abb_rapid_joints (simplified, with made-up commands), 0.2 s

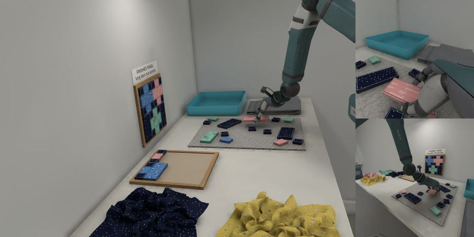R joints 66 48 119 -36 50, 323 -505 53, 57 -14 -81, -24 -97 0, 29, tips 16 15 125, 15 75 125, 6 44 70. Torso joints 664. Base. Camera 685 837 518, 0 -95 -30, -99 3 -10
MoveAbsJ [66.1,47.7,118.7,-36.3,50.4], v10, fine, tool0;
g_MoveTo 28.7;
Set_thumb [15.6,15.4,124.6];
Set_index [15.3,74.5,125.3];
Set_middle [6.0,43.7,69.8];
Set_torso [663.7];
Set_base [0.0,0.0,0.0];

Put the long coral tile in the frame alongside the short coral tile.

MoveAbsJ [60.9,45.0,118.7,-31.3,46.0], v300, fine, tool0;
g_MoveTo 13.9;
Set_thumb [15.6,19.2,124.4];
Set_index [15.6,70.9,124.7];
Set_middle [6.0,43.7,69.6];
